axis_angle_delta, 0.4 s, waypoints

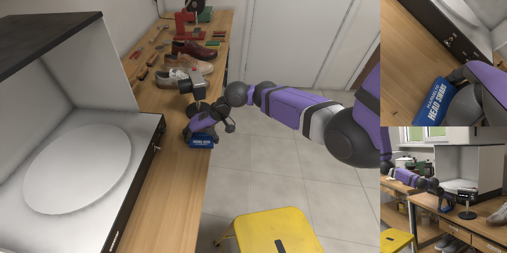R 315 -206 14, 0 -1 -100, 99 11 0, 93, tips 15 -10 122, 21 100 120, 4 105 123, -12 102 119, -28 99 100. Base. Camera 211 219 560, 21 -65 -73, -97 -22 -9

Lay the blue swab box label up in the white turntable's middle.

position: 0.1 0.0 0.1; rotation: 0.42 -0.26 -0.87 0.8; gripper: 7.3; thumb: 0.0 1.6 0.3; index: 0.0 -1.0 0.2; middle: 0.0 -0.6 0.1; ring: 0.0 -0.6 0.0; little: 0.0 -0.4 0.2
base: -0.1 0.0 0.0
